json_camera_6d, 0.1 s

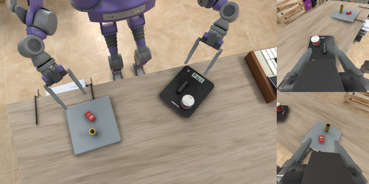R -247 28 814, 48 76 44, -74 62 -27, 80. L 243 -106 884, -45 84 32, -82 -52 22, 80. Camera 900, 1 -39 -92
{"right": {"position": [-0.247, 0.028, 0.814], "rotation": [0.477, 0.200, -0.856, -0.737, 0.621, -0.266], "gripper": 0.080}, "left": {"position": [0.243, -0.106, 0.884], "rotation": [-0.354, 0.163, -0.921, -0.822, -0.524, 0.223], "gripper": 0.080}}

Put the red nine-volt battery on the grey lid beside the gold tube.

{"done": true}
